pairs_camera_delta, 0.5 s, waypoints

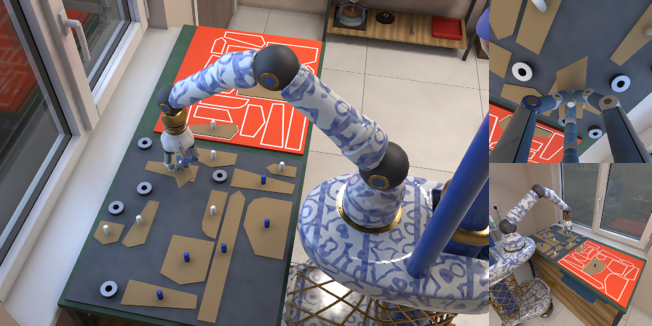R -182 1 1457, 0 63 78, -98 -14 12, 9, tips 0 -12 146, 11 7 145, -10 6 146. Base. Camera 1233, 0 -62 -78

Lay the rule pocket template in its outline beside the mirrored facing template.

position x=+49 y=-128 z=+103 rotation rx=-0.1 ry=-22.9 rz=-28.0 grip=-9 thumb thumb_x=+0 thumb_y=+14 thumb_z=-8 index index_x=-18 index_y=-11 index_z=-11 middle middle_x=+18 middle_y=-10 middle_z=-12 | base forward=+0 left=+0 turn_left=+0.0
